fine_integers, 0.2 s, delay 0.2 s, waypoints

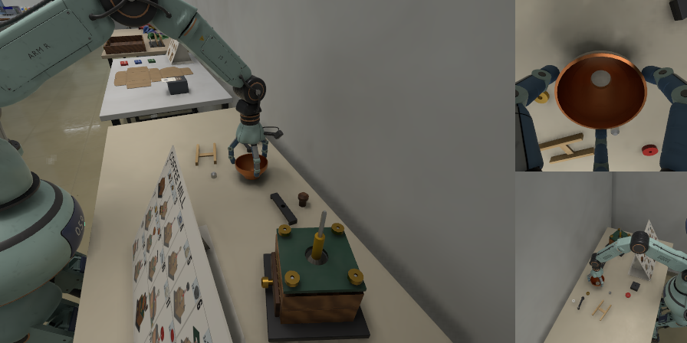R 569 93 819, 0 0 -100, -91 -42 0, 110, tips 0 -64 147, 54 31 146, -53 31 146. Base. Camera 314 -606 1303, 30 76 -57, 93 -37 -1
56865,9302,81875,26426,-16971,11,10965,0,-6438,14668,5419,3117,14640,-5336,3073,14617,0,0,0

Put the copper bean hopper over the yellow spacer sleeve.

56891,9292,81889,26428,-16973,15,9035,0,-5129,14671,3655,2134,14642,-3468,2032,14619,0,62,-1
